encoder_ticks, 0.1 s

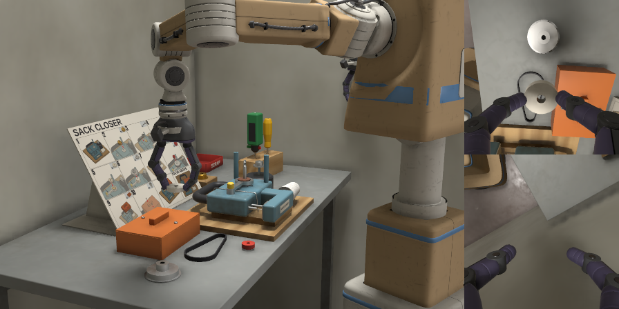R joints 113 35 -124 68 -75 22 129, 483 -395 251, 5 -2 -100, 99 -14 5, 58, tips 0 -38 146, 0 37 147. L joints 118 79 -127 105 -78 3 -36, 292 511 169, 0 -1 -100, 87 50 -1, 32, tips 0 24 146, 0 -24 146. Torso joints 598. Base. Camera -679 1217 512, 72 -65 -23, -67 -74 0
3331,2446,638,2822,1190,2298,3517,58,0,-38,146,0,37,147,3386,2952,598,3240,1161,2077,1635,32,0,24,146,0,-24,146,598,0,0,2048

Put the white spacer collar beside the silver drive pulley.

3331,2444,638,2820,1190,2298,3517,58,0,-38,146,0,38,147,3365,3004,587,3165,1176,2056,1493,17,0,13,143,0,-9,142,598,0,0,2048
